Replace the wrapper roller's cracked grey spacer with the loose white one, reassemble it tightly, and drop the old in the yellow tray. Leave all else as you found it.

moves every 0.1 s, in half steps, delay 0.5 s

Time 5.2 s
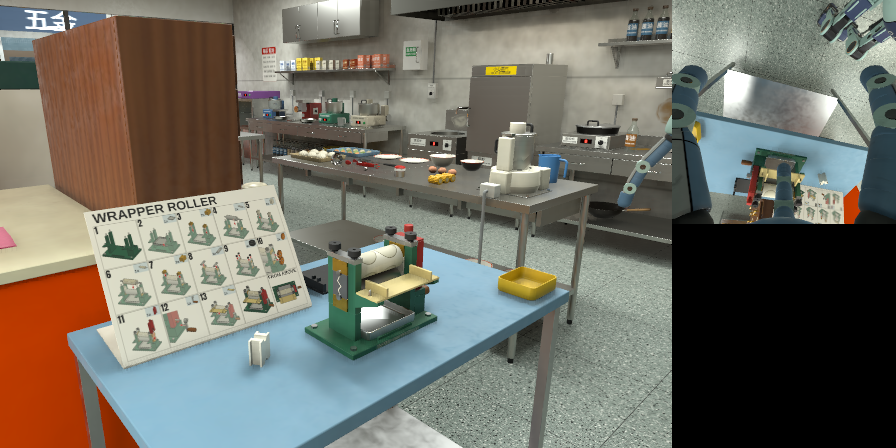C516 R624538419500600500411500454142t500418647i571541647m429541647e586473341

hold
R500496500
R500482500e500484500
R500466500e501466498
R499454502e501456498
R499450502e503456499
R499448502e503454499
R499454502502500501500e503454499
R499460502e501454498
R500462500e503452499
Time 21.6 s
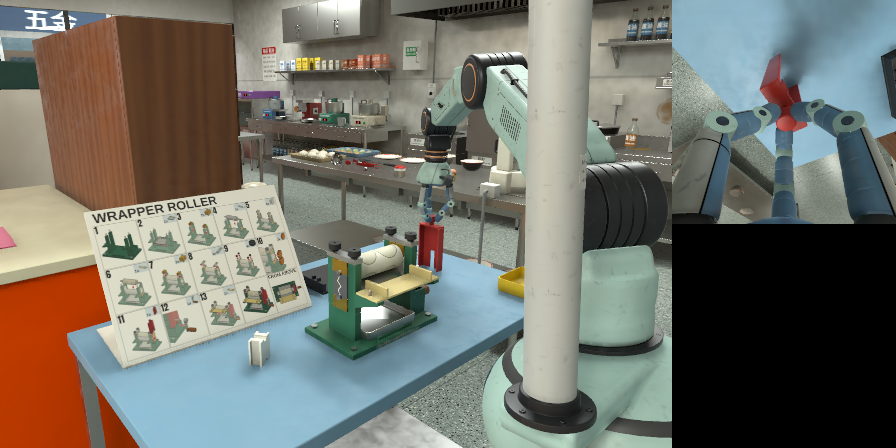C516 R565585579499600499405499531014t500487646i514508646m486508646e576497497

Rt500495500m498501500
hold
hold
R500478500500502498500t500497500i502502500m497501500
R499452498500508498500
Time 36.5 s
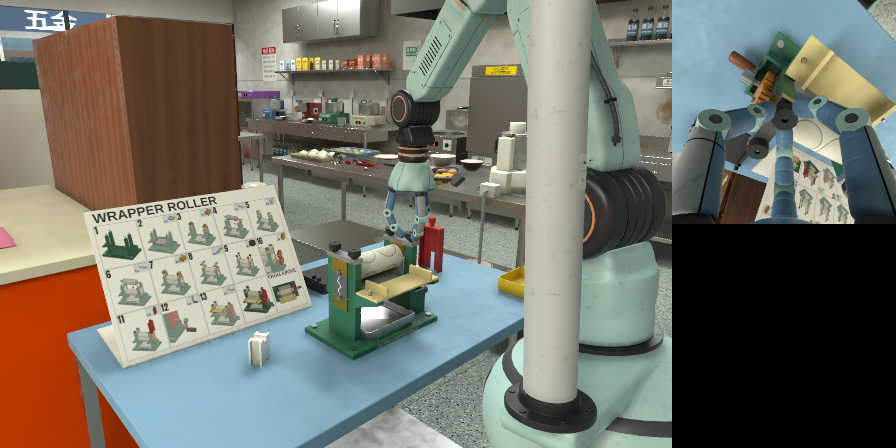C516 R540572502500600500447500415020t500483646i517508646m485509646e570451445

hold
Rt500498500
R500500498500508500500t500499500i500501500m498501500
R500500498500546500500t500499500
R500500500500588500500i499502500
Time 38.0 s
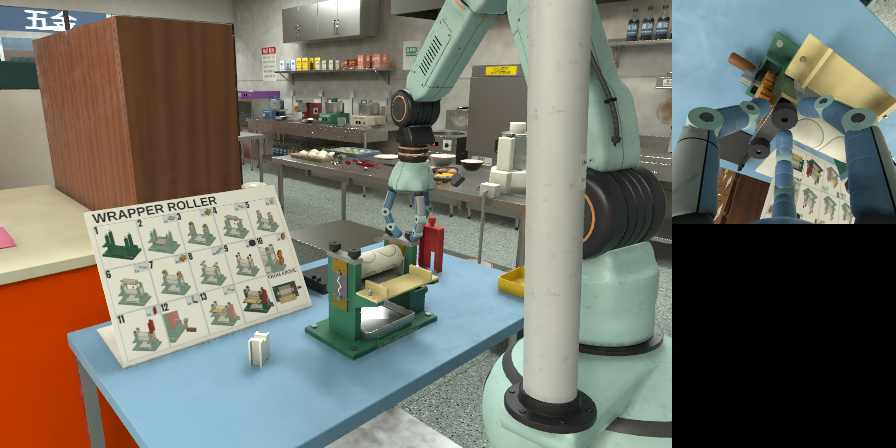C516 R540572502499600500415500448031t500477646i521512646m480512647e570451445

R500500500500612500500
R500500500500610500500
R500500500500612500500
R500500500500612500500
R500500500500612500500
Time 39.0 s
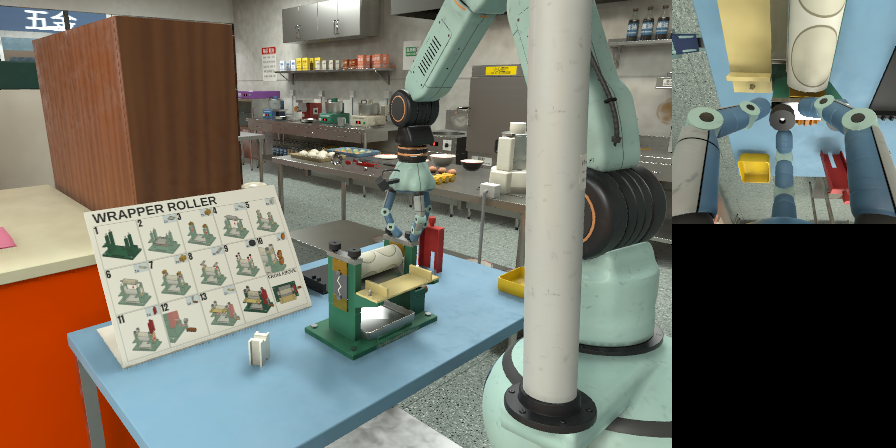C516 R540572502500600500508500600031t500477646i521512646m480512647e570452445

R500500500500612500500
R500500500500610500500
R500500500500612500500
R500500500502612500500t500504500i496498500m504497500
R500500500500610498500
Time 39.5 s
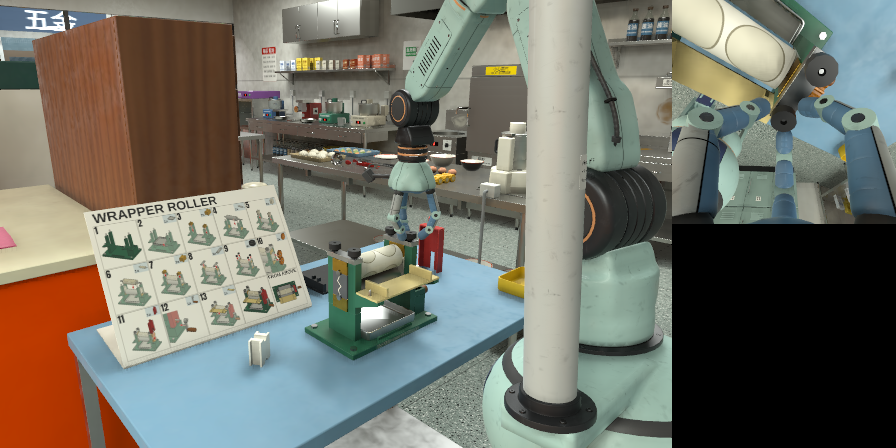C516 R540572502500600500590500543031t500477646i521512646m480512647e570452445

R500500500500602500500t500504500i496498500
R500500500500566500500t500504500i496497500m504497500
R500500500500522500500t500504500i496497500m505497500
Rt500500501i499500499m501499499
Rt500503498i495498497m505497497
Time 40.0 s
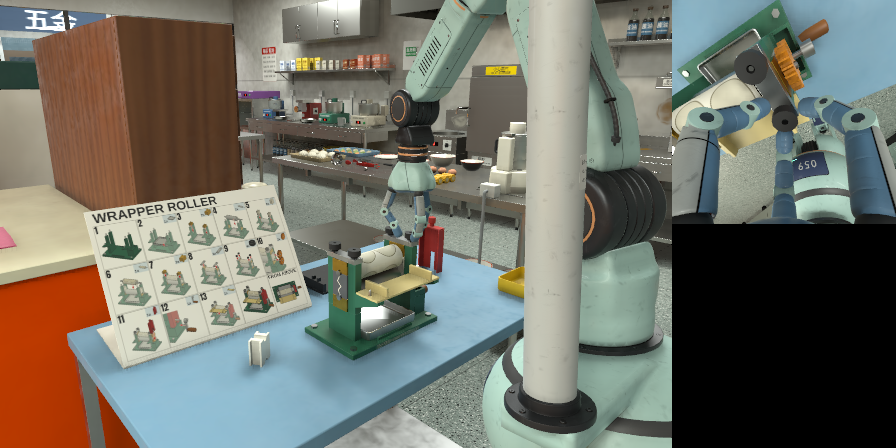C516 R540572502500600500588500453028t500478646i519511647m481511647e570452445

R500500500500492500500t500506497i491495495m509495495
R500500500500454500500t500508496i488494494m511493494
R500498500500412500500
R500498500500392500500m511495495
R500498502500390500500i490493495m512496495
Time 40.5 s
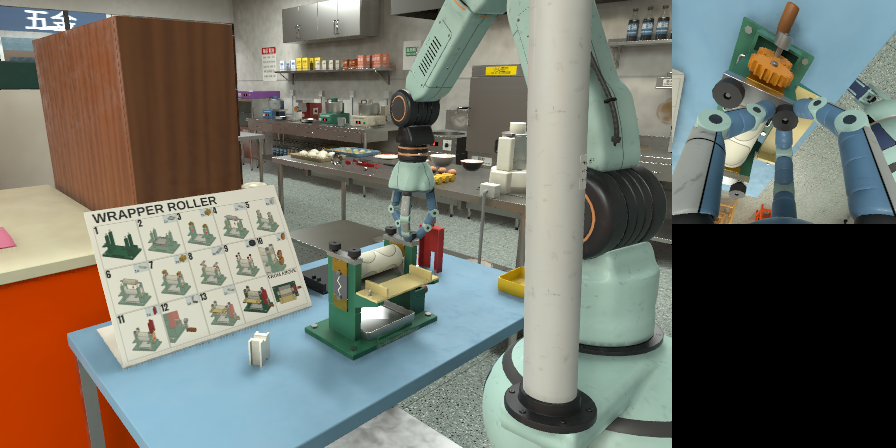C516 R540572502500600500563500422022t500481647i517509647m484509647e570452445

R500498502500388500500i491493495
R500498502500388500500
R500498502500390500500
R500498502500390500500i492493495m513497494
R500498502500390500500
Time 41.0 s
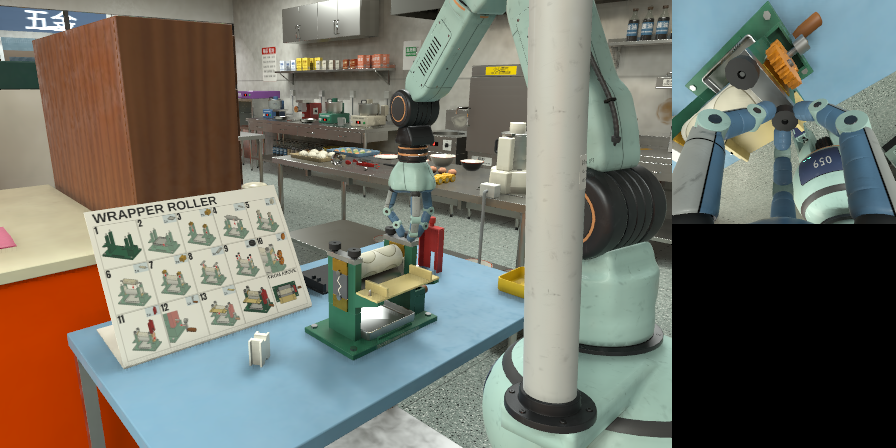C516 R540572502500600500599500486020t500483646i515510646m483508646e570452445

R500498502500388500500
R500498502500390500500
R499498504500390500500
R499498504500388500500
R499498504500388500500
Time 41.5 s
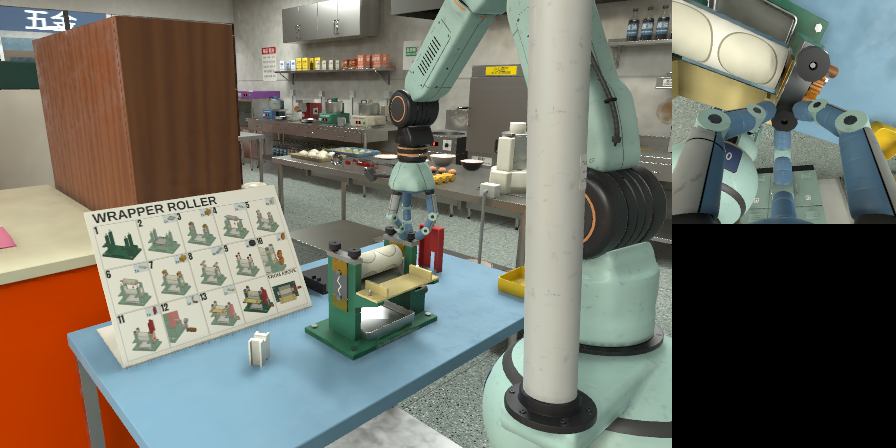C516 R540572502501600500561500579019t500483646i515509646m483508646e570452445

R498498501498388500500t500508496i492494496m513498495
R498498501498390500500
R498498501500388500500
R498498501500388502500
R498498501500388500500
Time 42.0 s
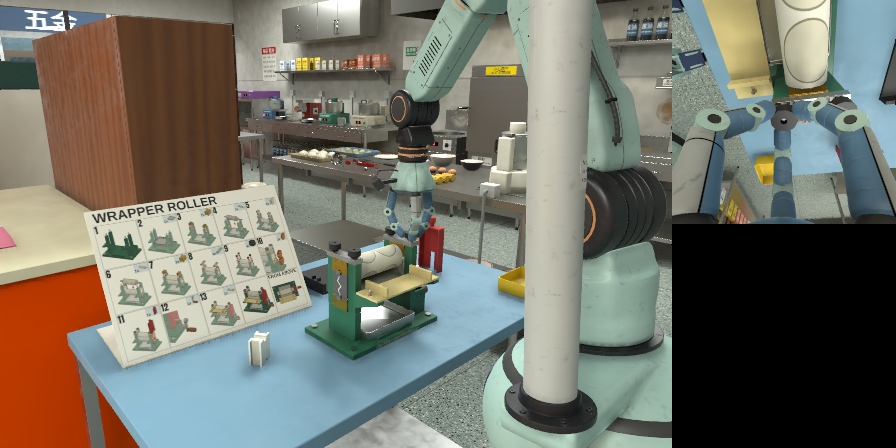C516 R540572502500600501462500592020t500482646i515508646m484507646e570451445

R498498501500390500500
R498498500500388500500
R498498500500388500500i490495495m510498495
R498498500500390500500
R500498500500390500500
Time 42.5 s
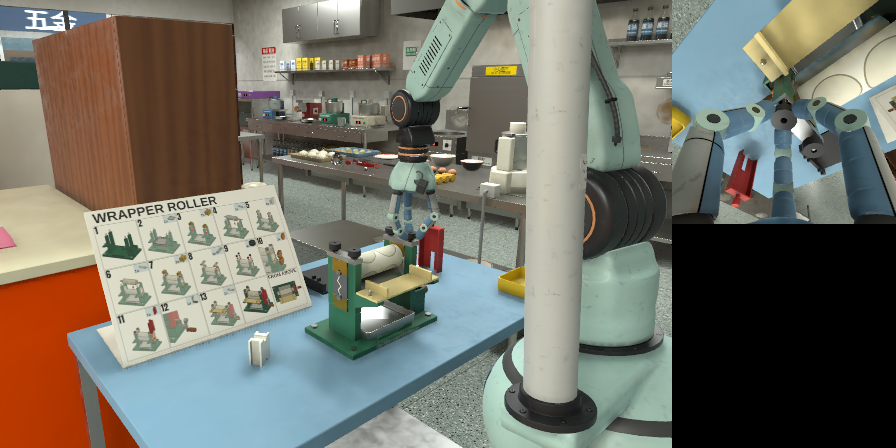C516 R540572502500600500403500524020t500482646i516508646m485508646e570451445

R500498500500390500500
R498498500500388500500t500506498i492496497m508498497
R498498500500388500500t500502499i497498499m503499499
R500498500500398500500t500498500i501500500m499500500
R500500500500436500500t500496500i503501500m497501500
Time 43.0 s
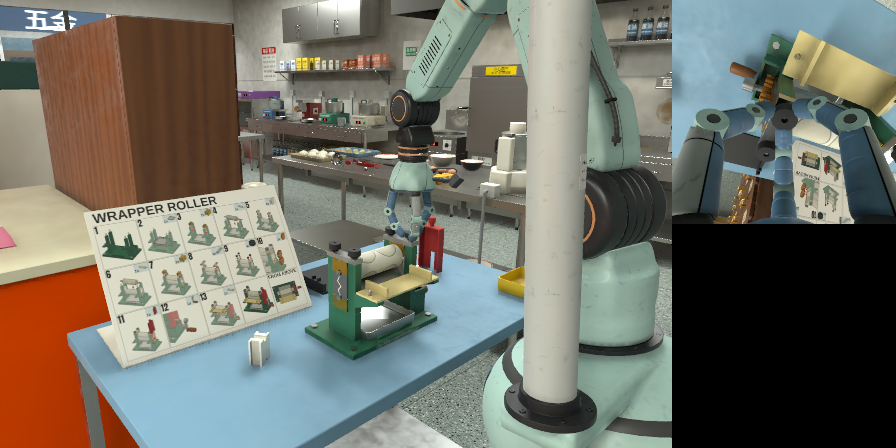C516 R540572502500600500430500429020t500482646i517508646m485508646e570451445

Rt500496500i503501499m497502499
hold
Ri502501500m498502500
R500500500500508500500t500499500
R500500500500546500500t500499501m498501501
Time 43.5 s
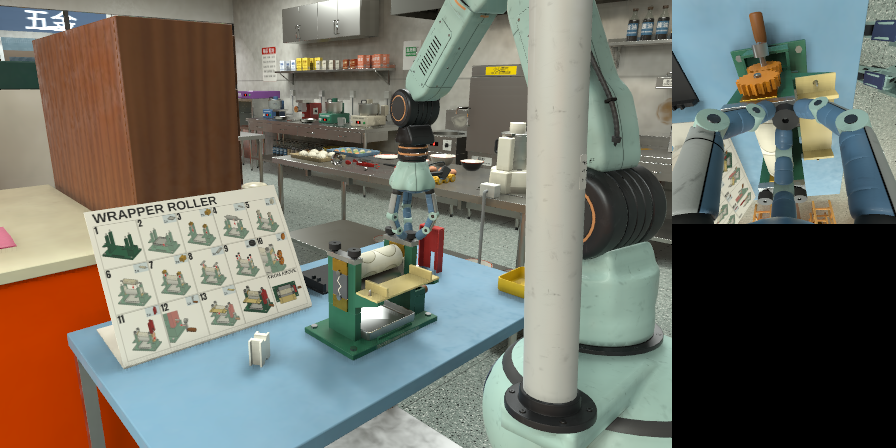C516 R540572502500600500523500403023t500481646i518510647m483509646e570451445

R500500500500588500500t500498501i500501500m498501501
R500500500500606500500
R500500500500612500500
R500500500500610500500
R500500500500612500500
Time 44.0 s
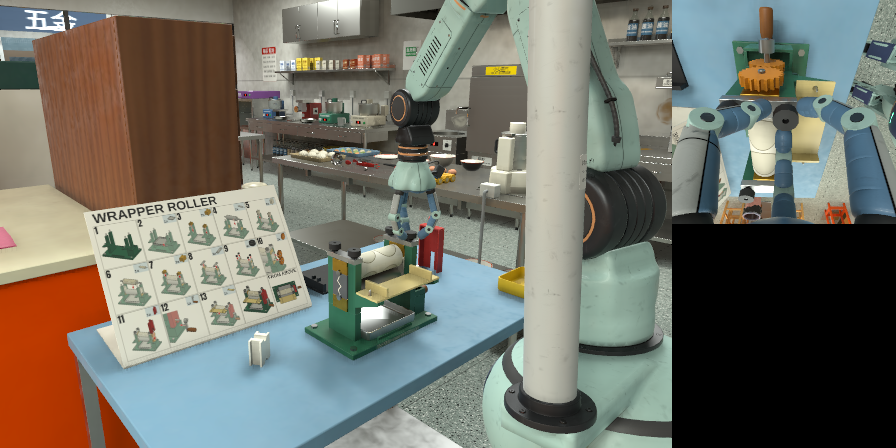C516 R540572502500600500518500402029t500478646i521511646m481511646e570451445

R500500500500612500500
R500500500500610500500
R500500500500612500500
R500500500500612500500
R500500500500612500500
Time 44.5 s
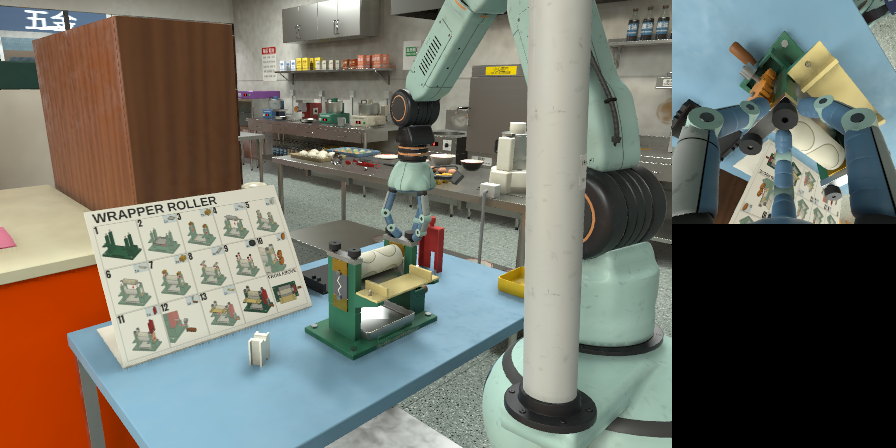C516 R540572502500600500427500432031t500476647i520512646m479512647e570451445

R500500500500610500500
R500500500500612500500
R500500500500612500500
R500500500500612500500
R500500500500610500500
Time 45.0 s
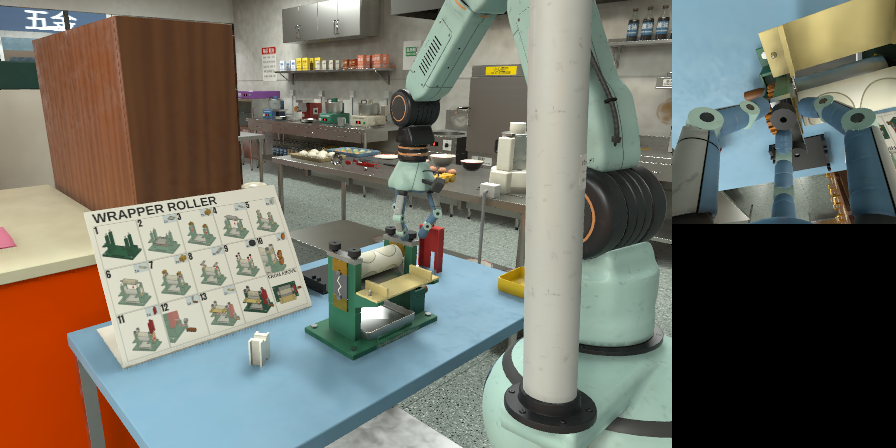C516 R540572502500600500404500528031t500476647i520512646m479512647e570451445

R500498500500610500500
R500498500502610500500
R500500500502612500500
R500500500500612500500
R500500500500612500500
